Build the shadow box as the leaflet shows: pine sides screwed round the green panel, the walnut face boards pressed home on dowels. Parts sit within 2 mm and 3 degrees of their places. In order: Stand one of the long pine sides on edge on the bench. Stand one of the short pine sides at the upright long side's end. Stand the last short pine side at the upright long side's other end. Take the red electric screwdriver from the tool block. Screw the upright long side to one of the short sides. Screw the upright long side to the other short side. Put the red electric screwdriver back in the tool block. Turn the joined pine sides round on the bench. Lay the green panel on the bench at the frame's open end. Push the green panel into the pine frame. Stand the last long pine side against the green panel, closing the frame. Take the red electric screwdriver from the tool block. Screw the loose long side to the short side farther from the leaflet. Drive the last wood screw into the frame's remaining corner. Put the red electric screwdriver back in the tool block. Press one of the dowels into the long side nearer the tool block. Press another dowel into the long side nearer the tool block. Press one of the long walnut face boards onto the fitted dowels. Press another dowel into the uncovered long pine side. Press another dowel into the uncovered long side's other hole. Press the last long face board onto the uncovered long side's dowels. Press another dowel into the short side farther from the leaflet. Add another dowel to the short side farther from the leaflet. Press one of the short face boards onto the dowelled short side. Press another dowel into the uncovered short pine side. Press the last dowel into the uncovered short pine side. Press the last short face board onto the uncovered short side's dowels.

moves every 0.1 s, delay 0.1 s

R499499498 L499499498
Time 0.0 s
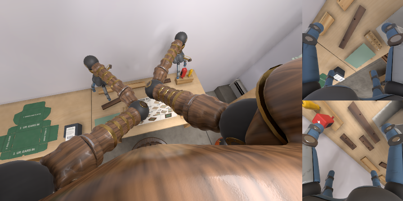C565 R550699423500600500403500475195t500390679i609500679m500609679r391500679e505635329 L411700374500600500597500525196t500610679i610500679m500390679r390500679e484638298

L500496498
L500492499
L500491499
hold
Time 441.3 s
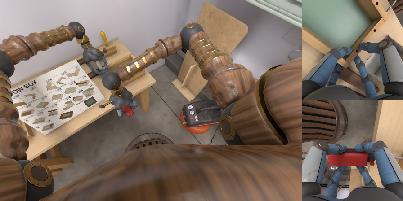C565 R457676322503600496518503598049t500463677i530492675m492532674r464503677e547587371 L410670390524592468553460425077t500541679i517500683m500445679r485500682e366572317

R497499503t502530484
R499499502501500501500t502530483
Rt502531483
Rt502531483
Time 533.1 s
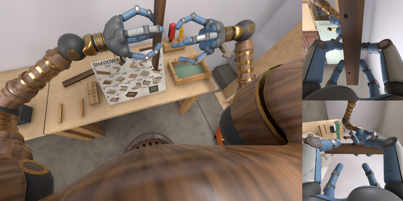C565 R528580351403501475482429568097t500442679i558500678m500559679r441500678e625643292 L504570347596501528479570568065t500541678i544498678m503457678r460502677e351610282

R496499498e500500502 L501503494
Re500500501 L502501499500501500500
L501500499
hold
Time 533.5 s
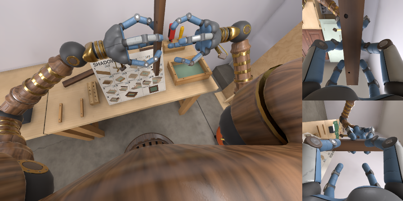C565 R526580351403500475482429569097t500442679i558500678m500559679r441500678e624643292 L504571345597500526482571568065t500541678i544498678m502457678r460502677e351612281

hold
hold
L500500498
L500501498
hold
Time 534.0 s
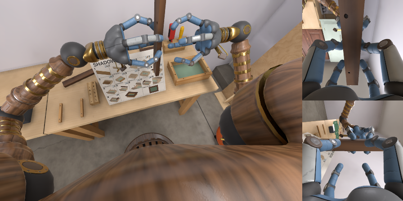C565 R526580351403500475482429569097t500442679i558500678m500559679r441500678e624643292 L504571345597500526482571568065t500541678i544498678m502457678r460502677e351612281

hold
hold
R491500496
R482500493
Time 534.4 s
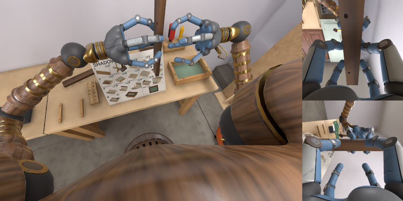C565 R525580350403500475482429569097t500442679i558500678m500559679r441500678e624643292 L504572345597500526482571568065t500541678i544498678m502457678r460502677e351612281

R476500491500499500500 Lt501486494m487516493
R474500490
R476500491e494503505
R478500492e496501505
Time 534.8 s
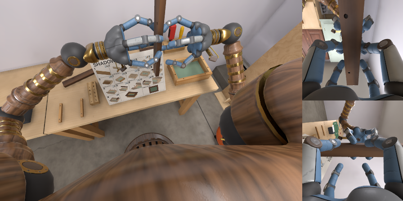C565 R514580347403500474482429568097t500442679i558500678m500559679r441500678e621646294 L504572345597500526482571568065t500541678i544498678m502457678r460502677e351612281

R482499494
R487499495
R493499497
hold
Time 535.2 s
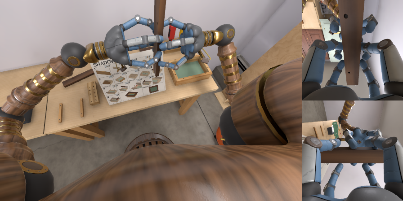C565 R508580345403500474482429569097t500442679i558500678m500559679r441500678e619646296 L504572345597500526482571568065t500541678i544498678m502457678r460502677e351612281

hold
hold
R500500498
Rt500502500i498500500m500498500r502500500
Rt500505500i496500500m500495500r504500500
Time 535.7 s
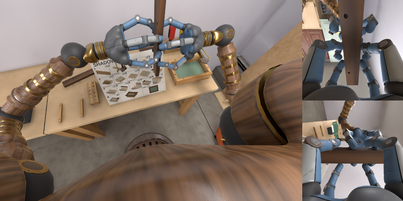C565 R508580345403500474482429569096t500442679i558500678m500558679r442500678e619646295 L504572345597500526482571568065t500541678i544498678m502457678r460502677e351612281

hold
Rt500505500i496500500m500495500r504500500
Rt500505500i496500500m500495500r504500500
Rt500505500m500495500r504500500
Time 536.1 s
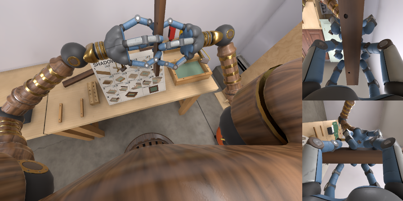C565 R508580345403500474482429569083t500449679i553500678m500552679r447500678e619646295 L504572345597500526482571568065t500541678i544498678m502457678r460502677e351612281

Rt500504500i496500500m500496500r504500500
Rt500504500m500496500r504500500
Rt500504500i497500500m500496500r504500500
Rt500501500i497500500m500496500r504500500
Rt500499500i497500501m500501500r504500501
Ri497500501m500501500r504500501
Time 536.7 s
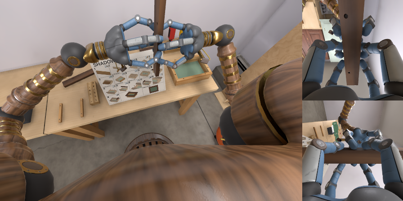C565 R508580345403500474482430569075t500453679i547500679m500548679r454500679e619646295 L504572345597500526482571568065t500541678i544498678m502457678r460502677e351612281

Ri496500500r505500500
Ri495500500r500500499
Rt500504499i495500499m500495499r505499498
Rt500509497i488500496m500487496r513499496
Rt500513496i482500493m500481494r520499493
Rt500513496i482501493m501483494r520499493
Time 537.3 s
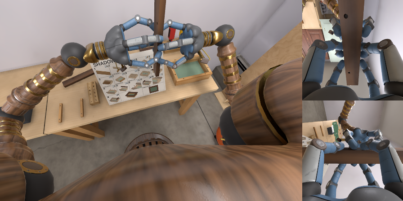C565 R508580345403500474482429568069t500455678i543498678m499544678r457501678e619646295 L504572345597500526482571568065t500541678i544498678m502457678r460502677e351612281

Ri484503494m503485495r518497493
Ri486505495m505487495r517495494
Rt500511496
Rr517494494
hold
Ri486506495m506487496r517493494
hold
Ri486507495m507487495r517492493
R501499499
Ri486508495r517491493
hold
Rm508486495r517490493
hold
Ri486509494r517489493 Lt500493497i491504497m496508497r507496498
Lt500501500i499500500m500501500r501500500
Li501500500m500499500r499500500
Ri486510495m509487495r517488493 Lt500501500i502501500m499498500r498499500
Lt500502500i502501500m499498500r498499500
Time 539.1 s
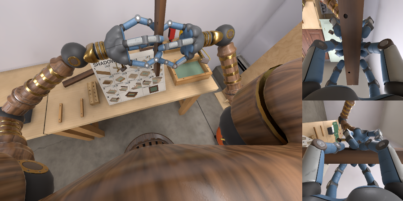C565 R508580345403500474482430569066t500456678i541497678m498542677r459502678e619646295 L504572345597500526482571568070t500543678i546497678m503454678r458503678e351612281

Lt500502500i502501500m499498500r497499500
Rm510487495 Lt500510500i509502500m498491500r489498500
Lt500510500i508502500r489498500
Li505502501m498495501r492498501
Ri486511494m511487495 Lt500502501i501501501
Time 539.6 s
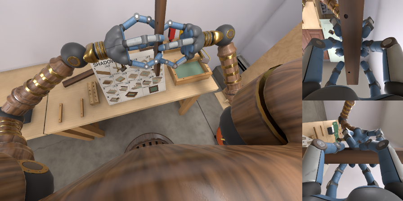C565 R508580345403500474482429569066t500456678i541497678m498542677r459502678e619646295 L504572345597500526482571568085t500552678i553499678m501448678r450501678e351612281

L497499498i499501500
L492499496
L482499493e493504482
Ri486512494m512487495 L471499491
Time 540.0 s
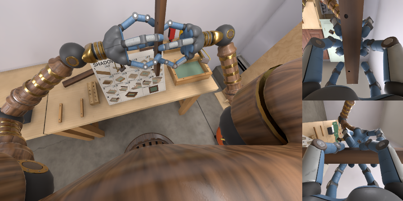C565 R508580345403500474482429569066t500456678i541497678m498542677r459502678e619646295 L502572344597500526482571568089t500554679i554500679m500446679r446500679e351613279

L463499489
L459500488e496521458
L467499490
L485499494
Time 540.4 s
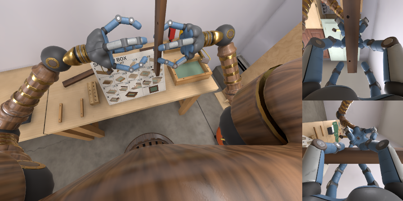C565 R508580345403500474482429568066t500456678i541497678m498542677r459502678e619646296 L485572340597500526482571568088t500554679i553500679m500446679r446500679e347620260

L498500498
hold
hold
hold
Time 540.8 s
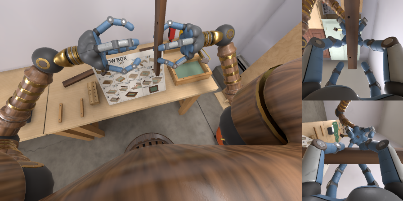C565 R508580345403500474482430569066t500456678i541497678m498542677r459502678e619646295 L483572339597500526482571568088t500554679i553500679m500446679r446500679e347621260

R500489506501501496500 L486499495500500501500
R502480516503501491500 L473500492
R503475521504501488500e525452545 L464502492499499503500e494501472
R503474524504502487500 L461504494497499506500e488491473
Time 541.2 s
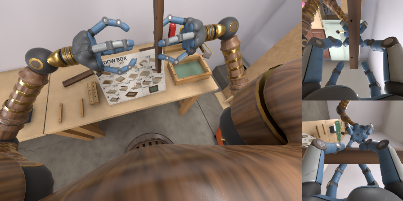C565 R509577349403507475477430567066t500456678i541497678m498542677r459502678e625638303 L478572338597501526481571568088t500554679i553500679m500446679r446500679e347623254

R504475527505502486500 L457506495496499509500e485483475
R507479529506502485500 L453508496495499512500e481474476
R510486531506501484500 L450510498494498514500e479465478
R512494532506501483500 L449511499493498516500e479461480
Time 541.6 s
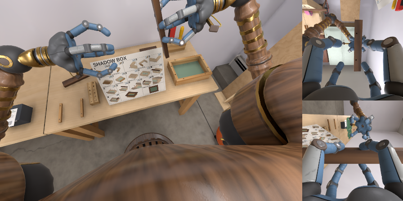C565 R512567363408533479461432562066t500456678i541497678m499542678r459502678e636605325 L456576336594517528468572562088t500554679i553500679m500446679r446500679e338612239

R515504532506501483500 L450512499493498516500e481460483
R518511532505501483500 L450511499493498516500e483460485
R521517532505501482500 L450511499493498516500e485460487
R524522532505501482500 L450511500493498517500e487460490
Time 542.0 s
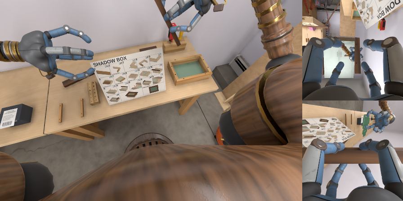C565 R518569376418555482446439558066t500456678i541497678m498542678r459502678e638590331 L436581336588538528452569555088t500554679i553500679m500446679r446500679e333600232

R526526531505501482500 L450512500493497517500e490461493
R527528530505501483500 L451512500493497517500e491461493
R528530529505500483500 L451512499493497517500e492460494
R529532527505500483500 L450512499493498516500e494463497
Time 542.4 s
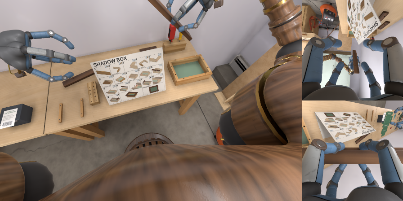C565 R530581391436575487432451554066t500456678i541497678m499542678r459502678e639578334 L414588336575561527435560546088t500554679i553500679m500446679r446500679e328584227

R529534526504500484500t500512495 L450512500493498516500e495465499
R529535525504500485500 L451513501493497517500e496465501
R529536523504501485500 L451513500492497517500e498467504
R528537522503501486500 L451512500492497517500e498467506
